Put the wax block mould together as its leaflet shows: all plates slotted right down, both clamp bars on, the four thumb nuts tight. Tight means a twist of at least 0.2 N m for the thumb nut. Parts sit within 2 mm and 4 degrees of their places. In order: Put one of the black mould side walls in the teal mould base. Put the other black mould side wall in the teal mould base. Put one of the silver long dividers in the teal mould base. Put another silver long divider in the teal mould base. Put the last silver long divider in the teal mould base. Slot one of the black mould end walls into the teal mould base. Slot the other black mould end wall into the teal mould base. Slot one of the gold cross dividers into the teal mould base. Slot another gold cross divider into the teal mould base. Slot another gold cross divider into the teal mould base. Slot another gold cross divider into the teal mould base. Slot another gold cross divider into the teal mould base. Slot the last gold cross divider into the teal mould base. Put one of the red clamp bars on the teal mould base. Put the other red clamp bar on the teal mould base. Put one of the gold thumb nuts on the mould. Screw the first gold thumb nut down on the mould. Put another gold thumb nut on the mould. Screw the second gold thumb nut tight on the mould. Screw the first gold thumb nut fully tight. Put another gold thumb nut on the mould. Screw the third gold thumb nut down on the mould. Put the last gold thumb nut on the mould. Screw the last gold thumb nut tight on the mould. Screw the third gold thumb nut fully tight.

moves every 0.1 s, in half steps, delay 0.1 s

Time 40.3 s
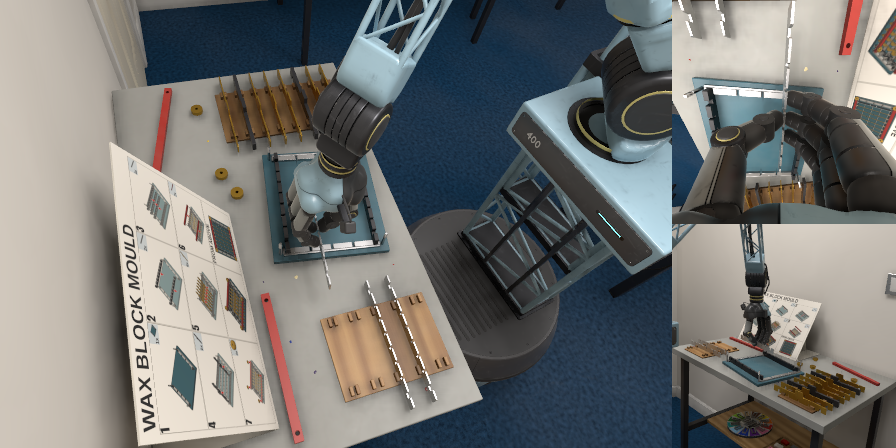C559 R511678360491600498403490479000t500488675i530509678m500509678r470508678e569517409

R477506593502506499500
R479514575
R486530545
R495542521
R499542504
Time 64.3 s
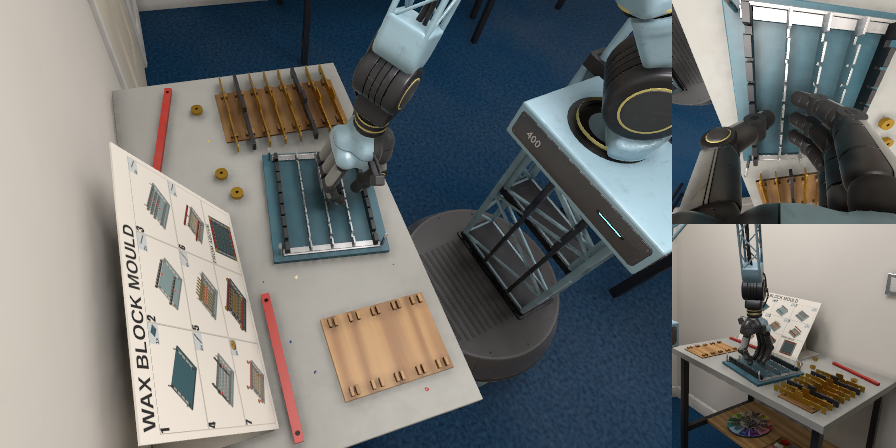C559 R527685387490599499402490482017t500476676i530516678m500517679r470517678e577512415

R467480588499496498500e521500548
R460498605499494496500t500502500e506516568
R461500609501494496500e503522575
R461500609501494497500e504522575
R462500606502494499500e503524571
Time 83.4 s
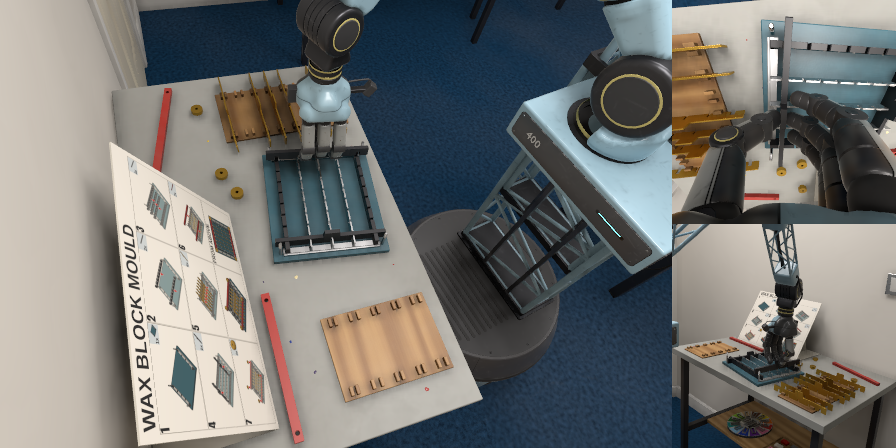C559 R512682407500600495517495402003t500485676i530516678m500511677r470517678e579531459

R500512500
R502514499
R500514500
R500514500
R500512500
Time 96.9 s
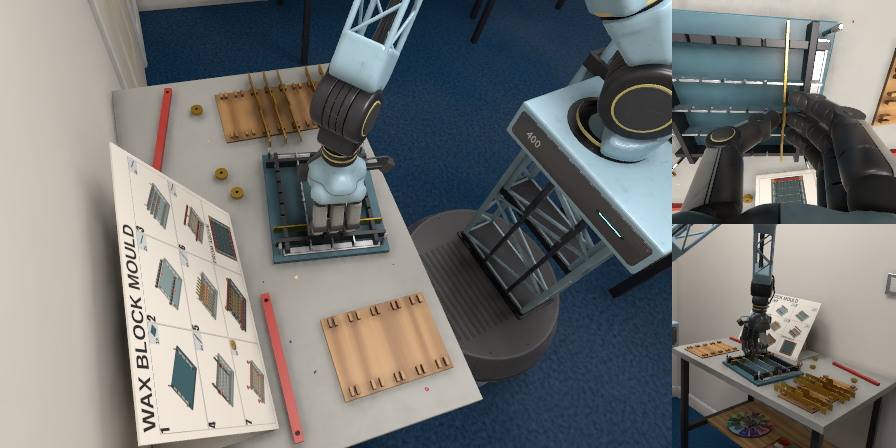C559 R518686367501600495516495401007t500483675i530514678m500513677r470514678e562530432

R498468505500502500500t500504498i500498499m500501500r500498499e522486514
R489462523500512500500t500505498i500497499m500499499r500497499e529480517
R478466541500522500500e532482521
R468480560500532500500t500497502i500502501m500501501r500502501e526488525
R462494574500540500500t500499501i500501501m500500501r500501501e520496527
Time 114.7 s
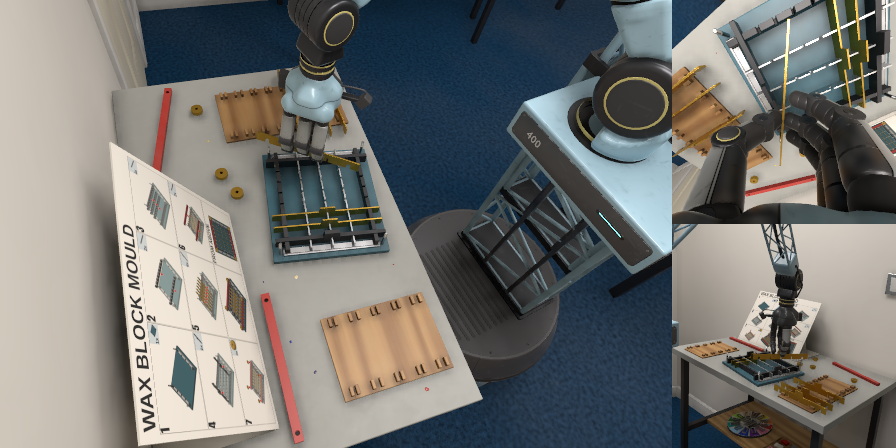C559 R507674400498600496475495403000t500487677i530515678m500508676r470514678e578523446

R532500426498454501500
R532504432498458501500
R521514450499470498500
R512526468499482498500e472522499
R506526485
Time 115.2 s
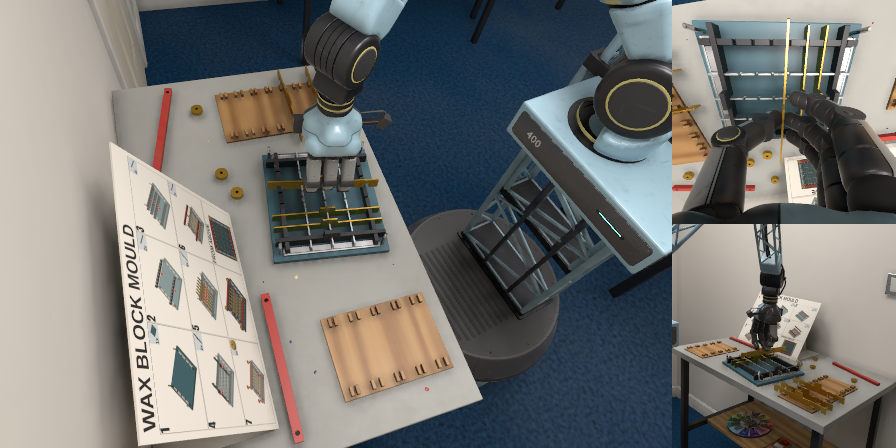C559 R515676381500600495513495401000t500487677i530515678m500508676r470514678e573525442

R503522497
R500514500
R500510500
hold
R502502499
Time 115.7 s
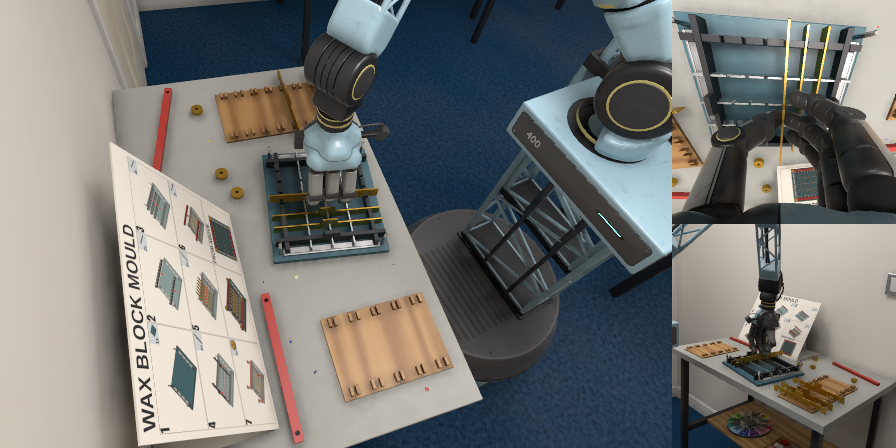C559 R516681380501600495517495402000t500487677i530515678m500508676r470514678e569528442

hold
R500500500
hold
hold
R501502502
R503506503
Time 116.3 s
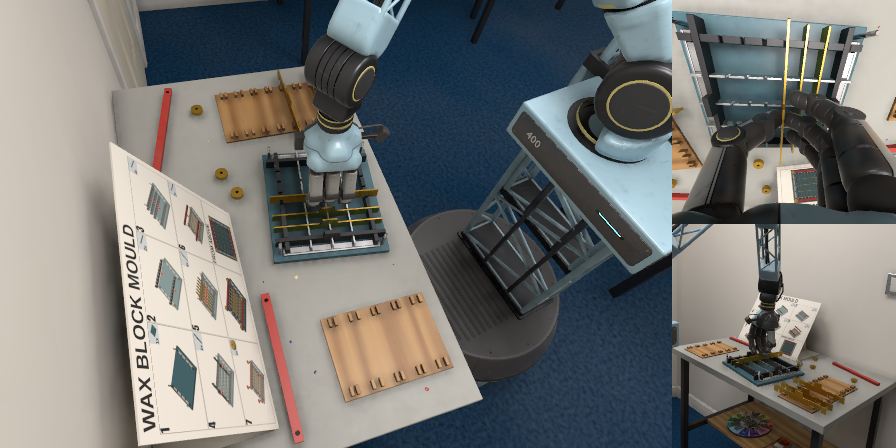C559 R516681380500600495517495402000t500487677i530515678m500508676r470514678e569528442

R503510501
R503510501
R500512500
R500514500
R499514498
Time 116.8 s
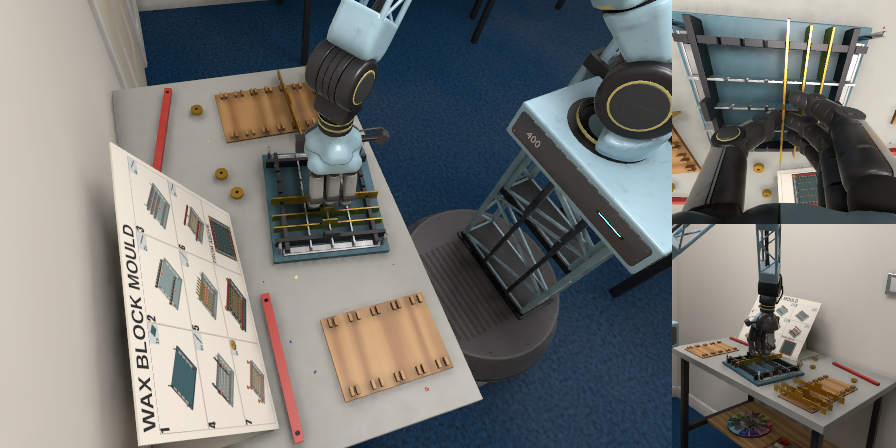C559 R516684380501600495517495402000t500487677i530515678m500508676r470514678e567529442

R501512497
hold
hold
Rt500500499m500496498
Rt500500498m500494497
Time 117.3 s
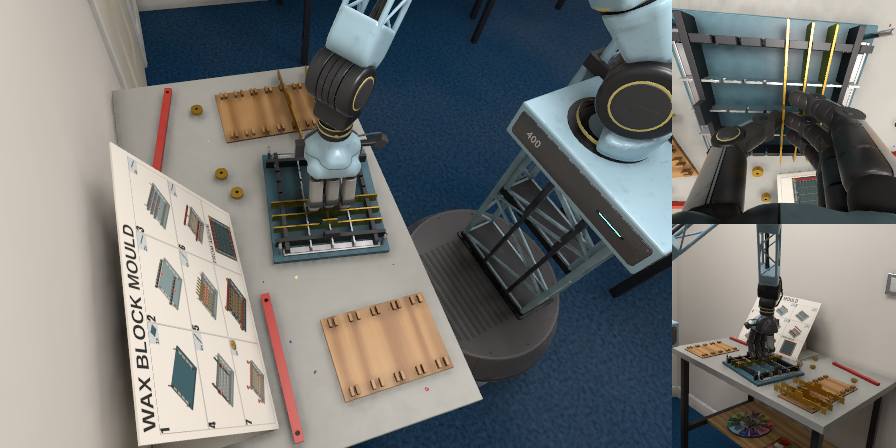C559 R516686380500600495516495401000t500487676i530515678m500508676r470514678e566530441

Rt500495499m500504500
Rt500493499m500509501
Rt500492500m500510502
R500500500t500496501m500512503
Rt500501501m500512504
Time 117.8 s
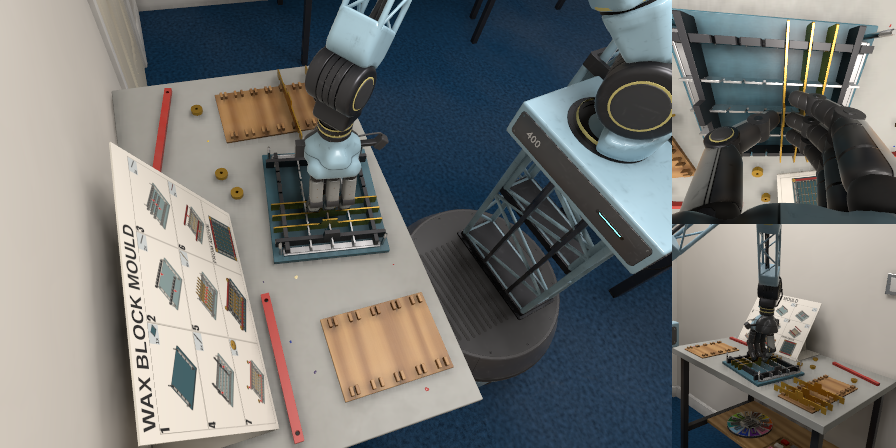C559 R516687380500600495516495401009t500480675i530515678m500513676r470514678e566530441

Rt500504501m500510504
Rt500507501m500508503
Rt500509500m500507503
Rt500509500m500506503
Rm500504503
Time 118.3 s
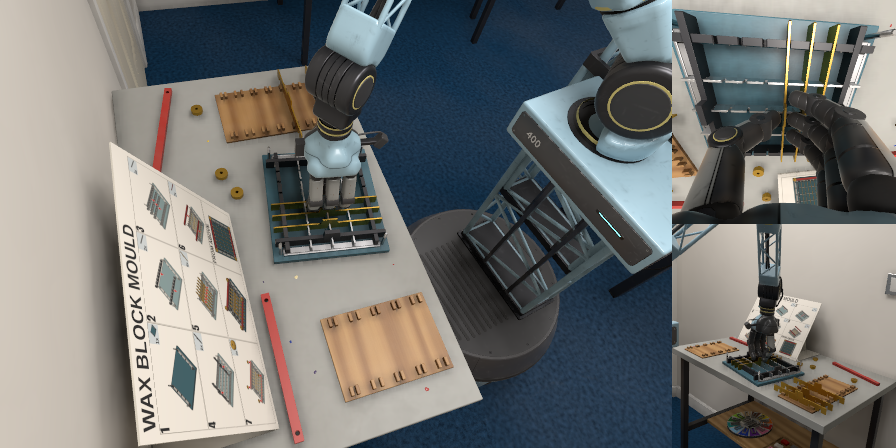C559 R516686380500600495516495401007t500485677i530515678m500515677r470514678e566530441

Rt500498500
Rt500492499
Rt500492498m500506502
R499502498t500498499i500498500m500499500r500499500
R500486500i500499500m500501500
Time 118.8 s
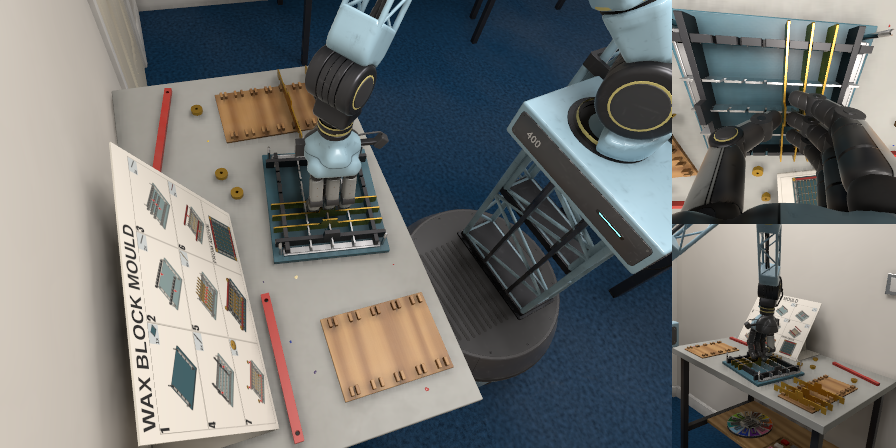C559 R516686380500600495516495402007t500484676i530515678m500513678r470514678e566530441

R498470507t500501500
R493462523500512500500
R487466542500526500500e534480518
R481482562500538500500e531486521
R477494575500544500500e526492521
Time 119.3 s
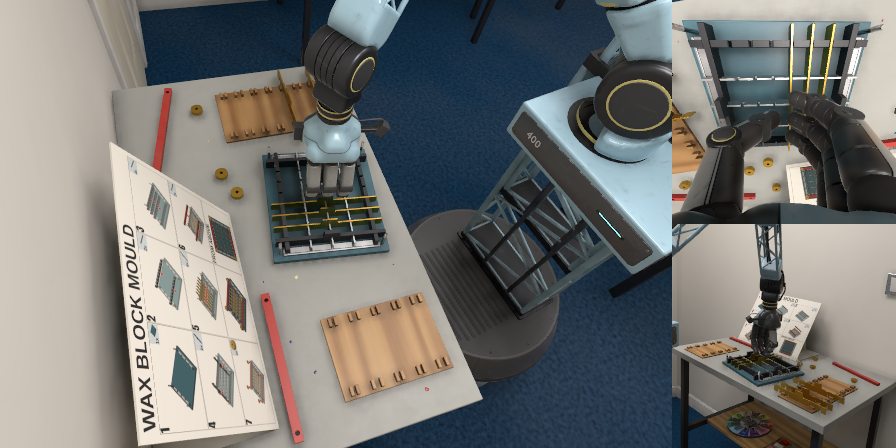C559 R515679384500600495508495400007t500484676i530514678m500514678r470514678e572526443

R475500581500546500500r500501500e521496518
R475500581500548500500e519496517
R475500582502548499500e516496516
R475500582502548499500
R475500581500546500500
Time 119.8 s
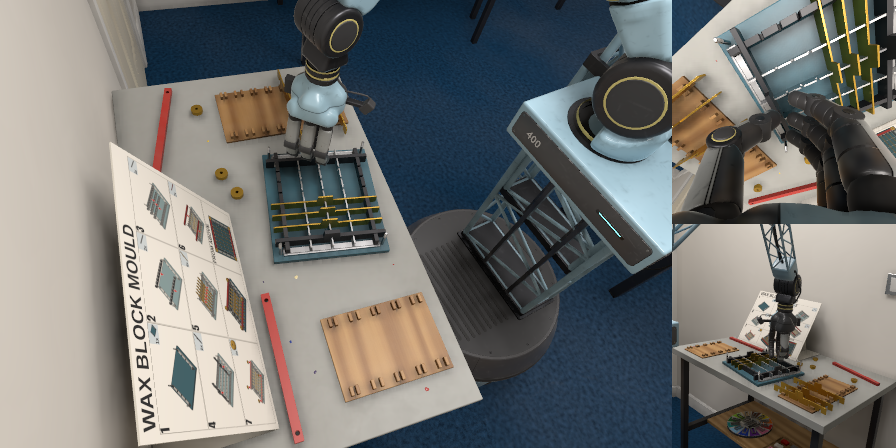C559 R509679406498600495465495406007t500484676i530514678m500514678r470514678e578525449

R475500581500546500500
R475500582500548500500
R475500581503548501500
R475498581503546501500e504504511
R476498578500546500500
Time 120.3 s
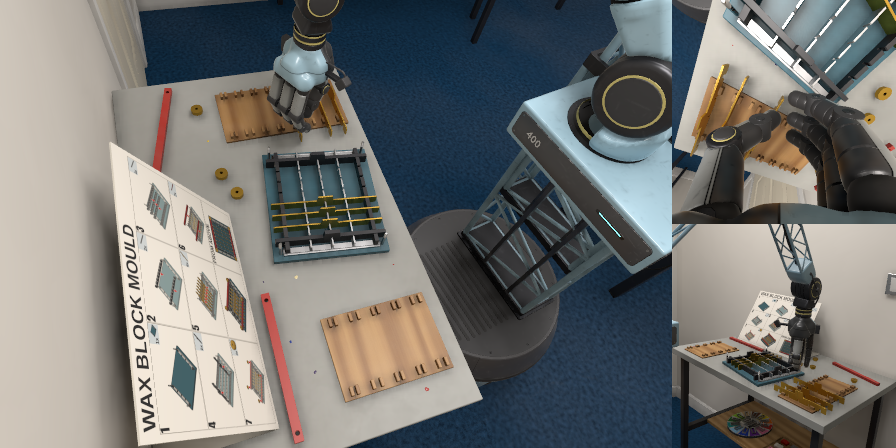C559 R502679428496600496428495431007t500484676i530514678m500514678r470514678e580525452

R477500580500546500500
R477504575502544499500
R482508557503534501500
R488516540501524502500
R495518521500514500500
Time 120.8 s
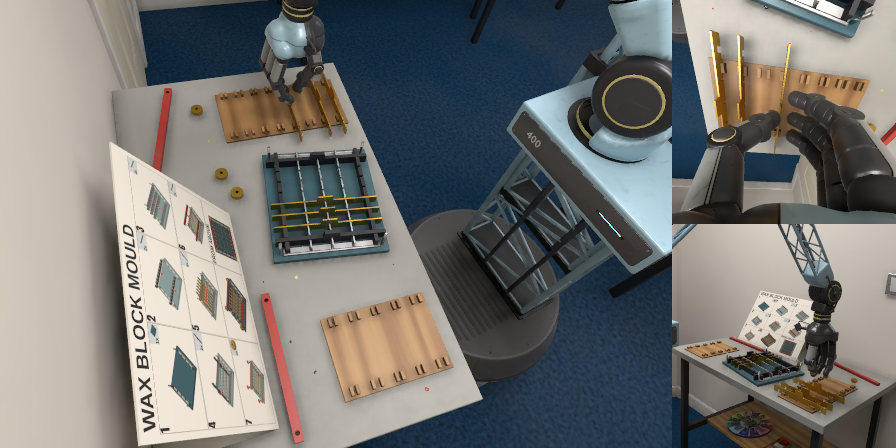C559 R496679448495600498407495464007t500484676i530514678m500514678r470514678e580528455

R496516508
R498512501
R500508500
R500506500
hold
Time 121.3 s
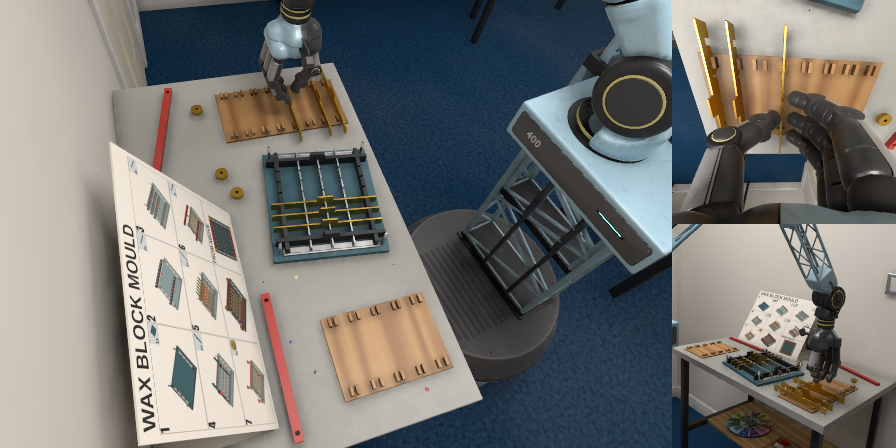C559 R495683451495600498405495470007t500484676i530514678m500514678r470514678e578530456

hold
hold
R503512501
R503524503502498499500
R503526503e490516508
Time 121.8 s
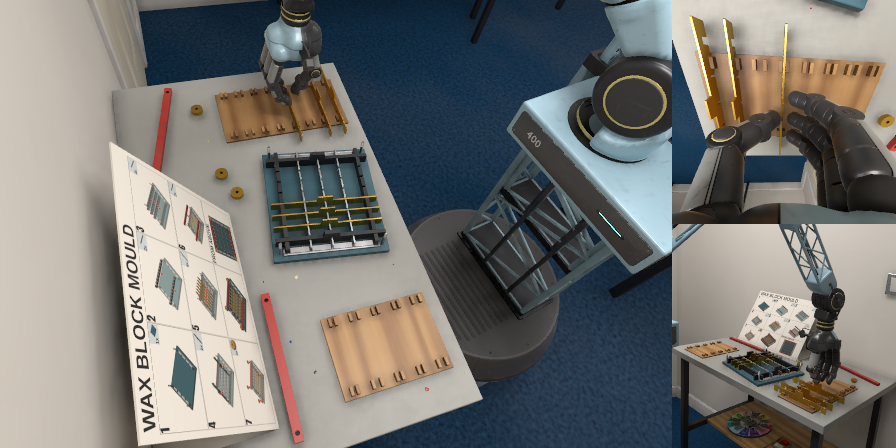C559 R495685451495600499405495470007t500484676i530514678m500514678r470514678e577531456

R500520500
R502516499
R500510500
R500506500
hold
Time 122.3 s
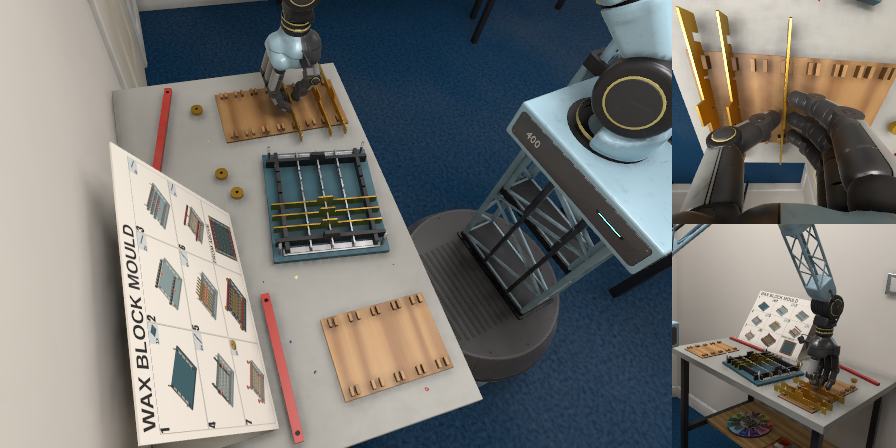C559 R495690451496600499405496469007t500484676i530514678m500514678r470514678e574534458

hold
hold
Rt500503500m500492497
hold
Rt500503500
Rt500503500m500494498
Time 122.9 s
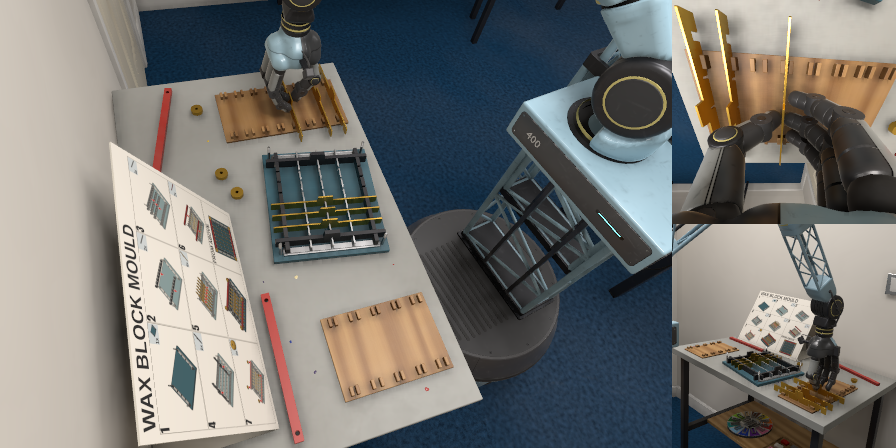C559 R495690451496600499405495469001t500485676i530514678m500509676r470514678e574534458

Rt500504500m500492497
Rt500506500m500490497
Rt500507499m500489496
Rt500507498m500488495
Rt500508497m500488494
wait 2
R500482500
R500460500
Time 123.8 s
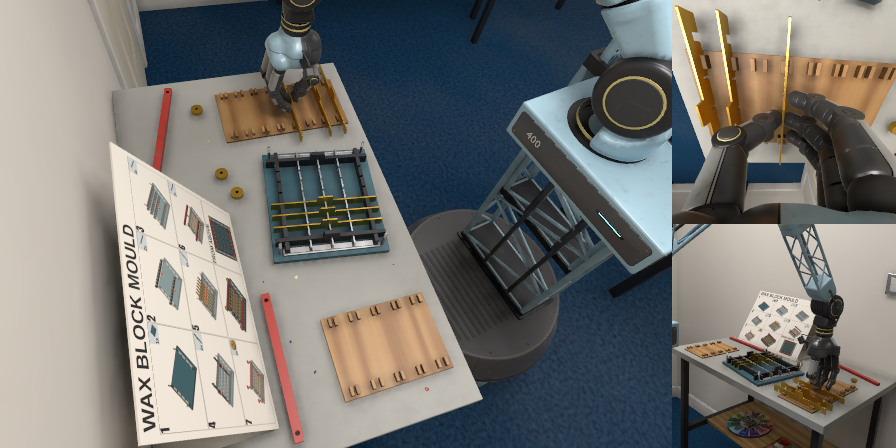C559 R496690451496600499405496469000t500487677i530514678m500508677r470514678e574534457

R501436497
R503426490500498500500
R510440467500482500500
R518468443500464500500
R524488428498452501500e515490499
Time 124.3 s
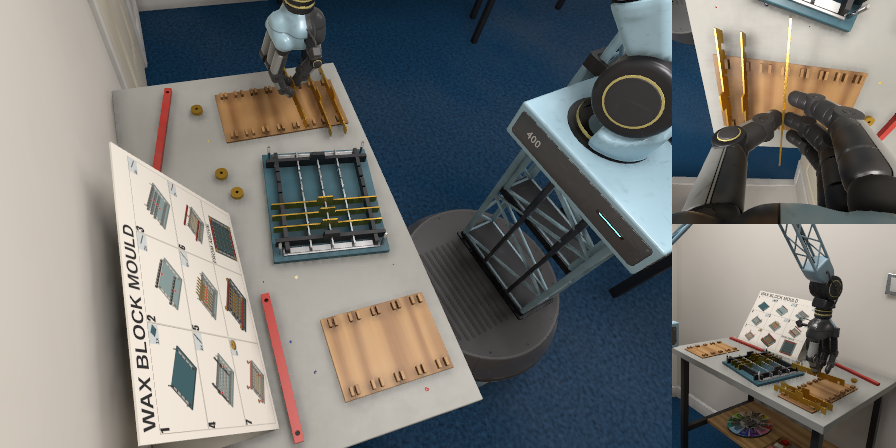C559 R497675446495600499408495460000t500487677i530514678m500508677r470514678e582525454

R524496422497448499500e507496502
R527500419499446498500e501498497
R525500413500446500500e497498492
R528498414500448500500e496498493
R526498417499448498500e494500494
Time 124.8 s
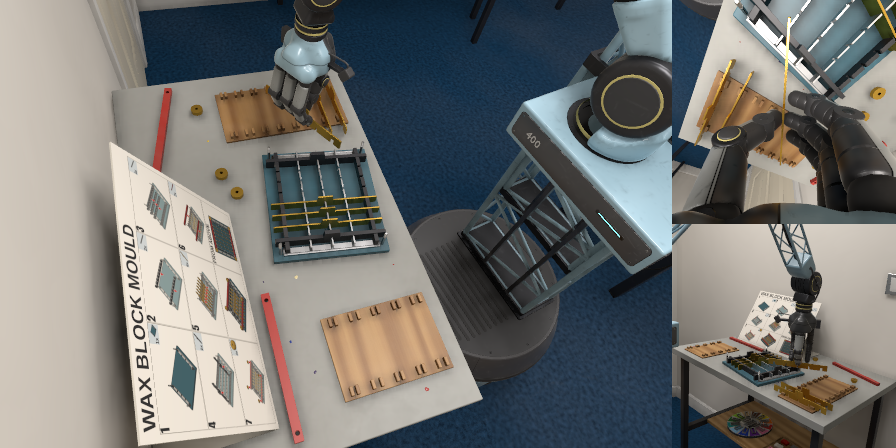C559 R503674425496600497438495422000t500487677i530514678m500508677r470514678e584523452

R526500417497446499500
R526500417498446501500
R526498417500448500500
R526500415499448498500
R525500418497448499500e479512495
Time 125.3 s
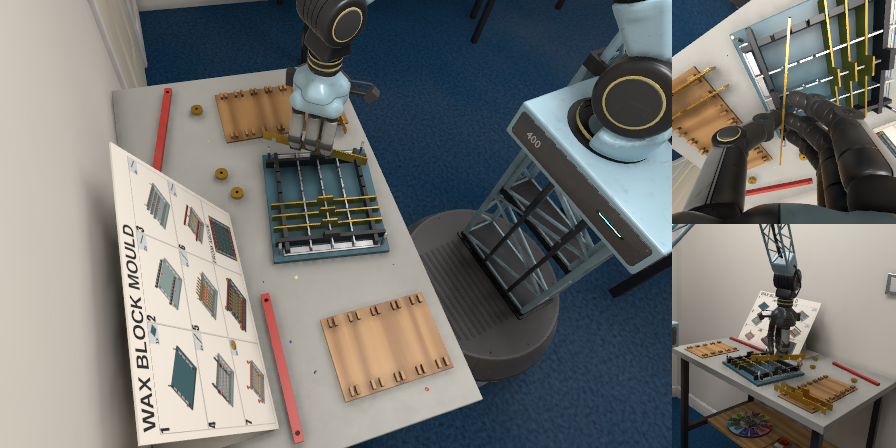C559 R510674402498600496483496402000t500487677i530514678m500508677r470514678e581522448

R523502426498452501500e480512496
R518512443500464500500e475516494
R512524462499476498500e473518495
R506526481e476518498
R502524495498498501500e483512500
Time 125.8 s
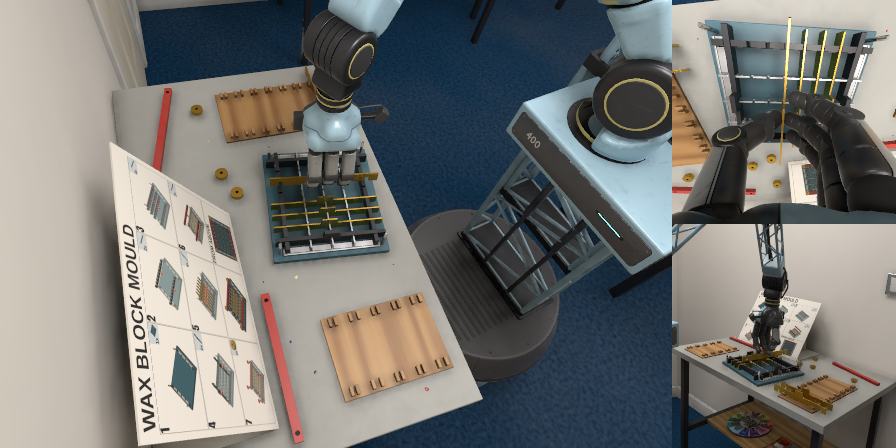C559 R515678386501600495517495402000t500487677i530514678m500508677r470514678e575526446

R502516499e489508499
R500510500e494506500
R500506500500500500500e496504499
Re497502499
R500500500
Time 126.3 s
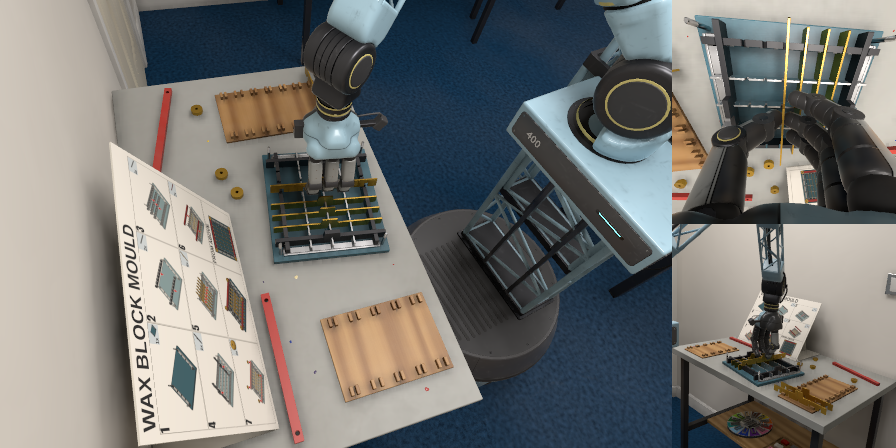C559 R515681386501600495517495402000t500487677i530514678m500508677r470514678e571528446

hold
hold
R499502503
R497506503
R497508503500502500500
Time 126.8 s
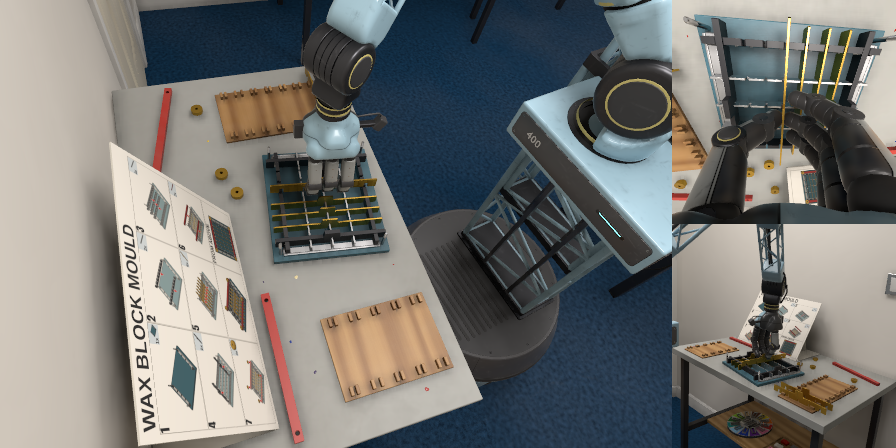C559 R515682386500600495517495402000t500487677i530514678m500508677r470514678e571528446

R499510503
R500512500
R501514497
R501514497
R501512497
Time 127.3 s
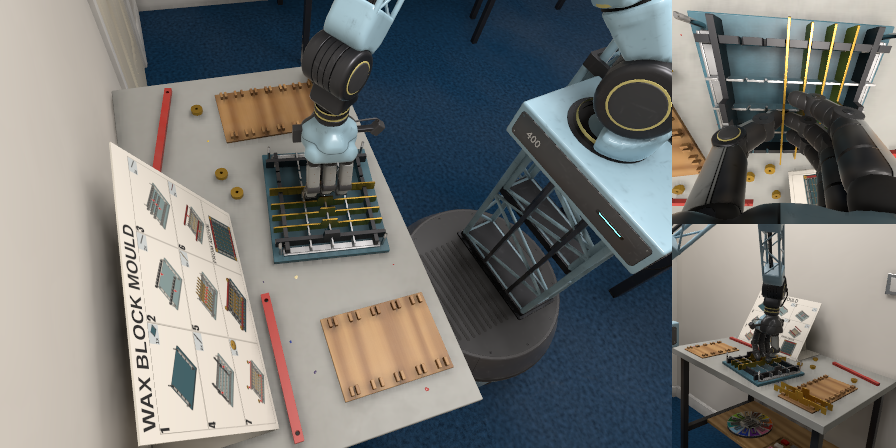C559 R515685387501600495516495401000t500487677i530514678m500508677r470514678e569530445

hold
R500502500
Rt500500498m500496497
Rt500500497m500495496
Rt500495498m500501498
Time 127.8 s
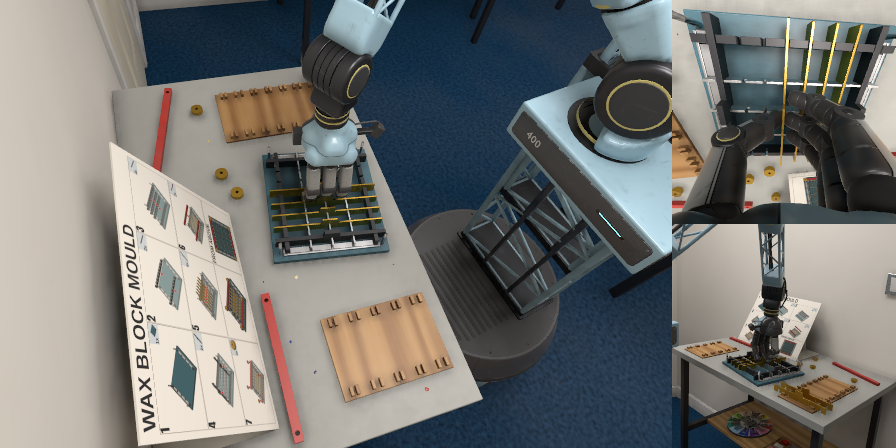C559 R515687386500600495516495401000t500487676i530514678m500509676r470514678e568531445

Rt500493499m500505499
Rt500492501m500508501
Rt500496502m500508502
Rt500501502m500503503
Rt500506502m500499502
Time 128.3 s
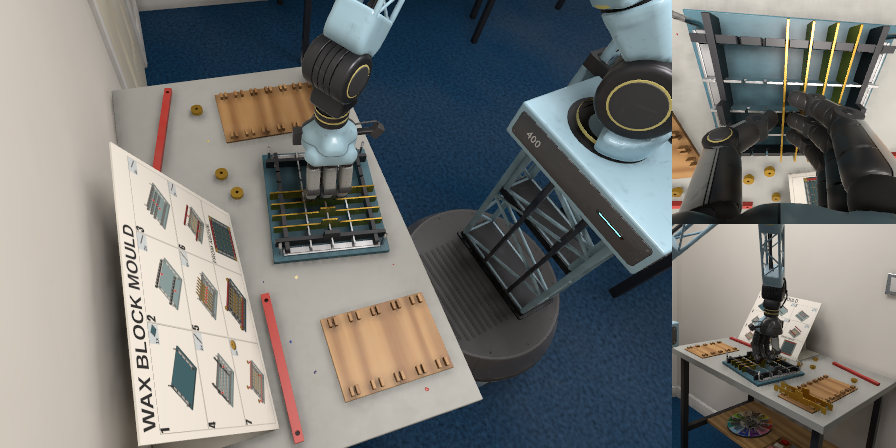C559 R515687387500600495516495401011t500480676i530514678m500514675r470514678e568531445

Rt500508502m500495501
Rt500509501m500495501
Rt500508500m500499501
Rt500504498m500502500
Rt500500497m500504499
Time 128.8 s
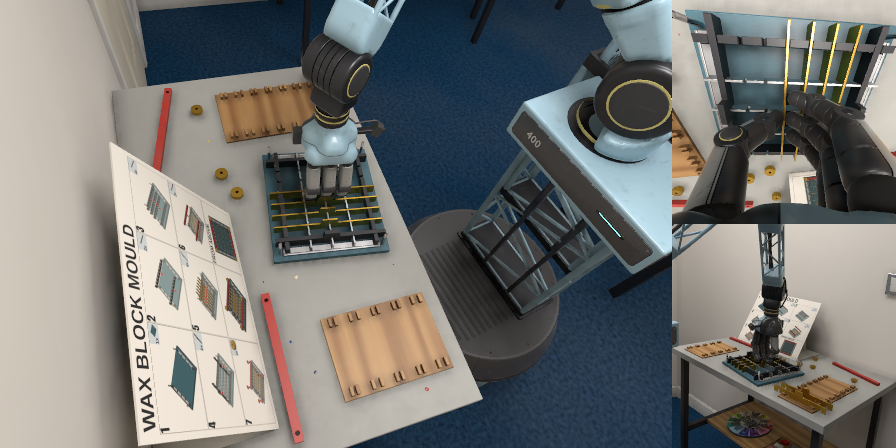C559 R515686387500600495516495401000t500488678i530514678m500512678r470514678e568530445

Rt500492498m500506499
Rt500492498m500505499
Rt500492498
Rt500500501m500504502
R500486500t500502501m500501503
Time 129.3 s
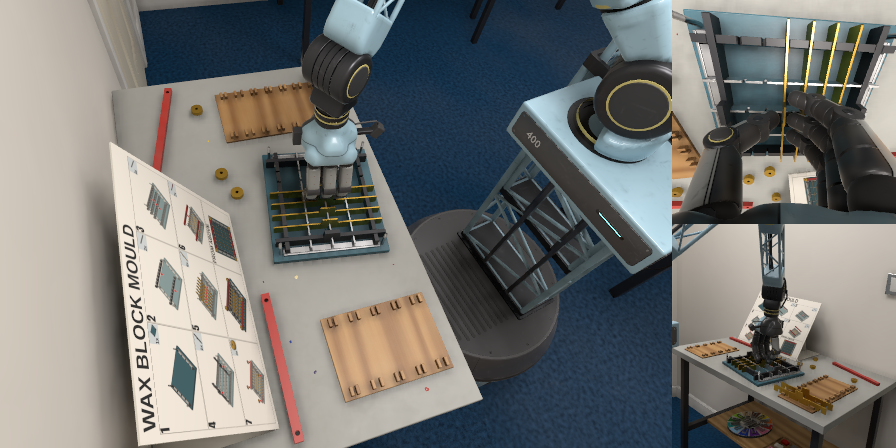C559 R515687387500600495516495401010t500481675i530514678m500514675r470514678e568531445

R500468506
R500462523500512500500t500501500m500502501r500499500
R499466545500528500500t500501500m500499500e541476515
R497480566500542500500e541480520
R496492582500548500500m500498500
